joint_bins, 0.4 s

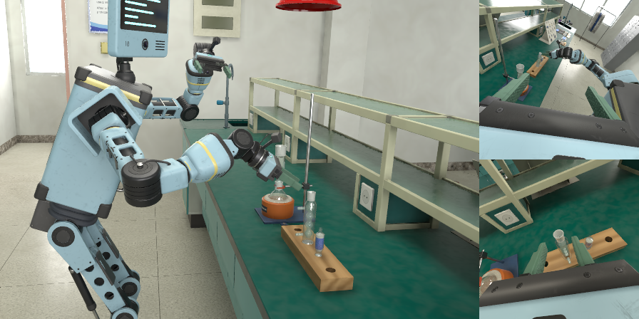R joints 57 68 -30 112 -143 62 49, 589 -450 223, 83 -15 -54, -19 -98 -2, 48. L joints 99 33 -26 111 107 -79 8, 415 76 515, 12 -92 -38, -97 -19 15, 110. Torso joints 455. Base. Camera 173 -1636 592, 20 95 -24, 98 -19 3

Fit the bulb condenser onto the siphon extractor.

129 124 127 123 126 126 126 112 128 128 128 128 128 128 128 255 128 128 128 128
